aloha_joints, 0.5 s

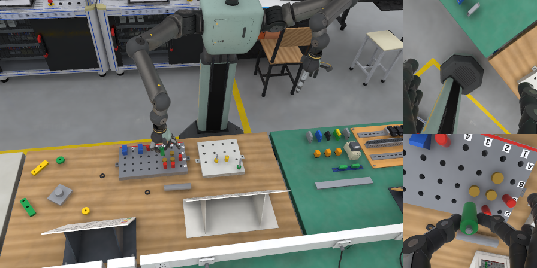R joints 102 46 -120 76 -71 14 10, 596 -395 144, -1 0 -100, -34 94 1, 15, tips 0 -18 143, 23 80 144, 0 15 145, -23 79 145. L joints 153 59 -134 127 -83 30 -76, 404 329 354, 0 0 -100, 72 -69 0, 126, tips 0 76 145, 23 -74 147, 0 -74 147, -23 -74 147. Torso joints 784. Base. Camera 1535 -375 1379, -63 11 -77, 13 99 4
[2.664, 1.022, -2.340, 2.212, -1.457, 0.528, -1.322, 1.00, 0.000, 0.076, 0.145, 0.023, -0.074, 0.147, 0.000, -0.074, 0.147, -0.023, -0.074, 0.147, 1.780, 0.802, -2.103, 1.319, -1.235, 0.238, 0.175, 0.12, 0.000, -0.018, 0.143, 0.023, 0.080, 0.144, 0.000, 0.015, 0.145, -0.023, 0.079, 0.145, 0.784, 0.000, 0.000, 0.000]

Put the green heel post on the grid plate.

[2.662, 1.022, -2.341, 2.212, -1.455, 0.525, -1.322, 1.00, 0.000, 0.076, 0.145, 0.023, -0.074, 0.147, 0.000, -0.074, 0.147, -0.023, -0.074, 0.147, 1.738, 0.885, -2.151, 1.055, -1.224, 0.314, -0.089, 0.00, 0.000, 0.002, 0.135, 0.023, 0.079, 0.145, 0.000, -0.014, 0.130, -0.023, 0.079, 0.145, 0.785, 0.000, 0.000, 0.000]
